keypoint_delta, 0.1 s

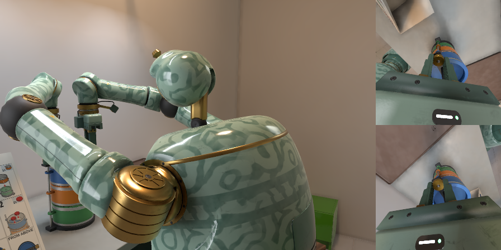R -320 235 1047, 2 100 1, 59 -1 -80, 25. L -412 239 926, -2 100 0, -29 -1 96, 25. Base. Camera 462, 0 14 99, 100 -1 0

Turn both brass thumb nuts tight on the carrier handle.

R498499501492499510508499490 L501499499495499512504499487 B500500500
